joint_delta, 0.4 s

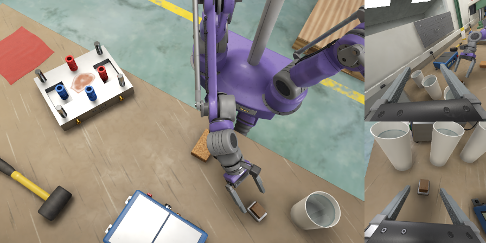R joints -32 14 115 32 52 122, 407 237 84, 19 68 -71, 96 -26 1, 80. L joints 69 15 104 93 107 67, 343 495 325, 79 -61 -7, -60 -73 -32, 80. Torso joints 258. Camera 696 113 1022, -39 -20 -90, -52 85 4

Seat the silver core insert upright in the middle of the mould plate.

R495517504495506505500
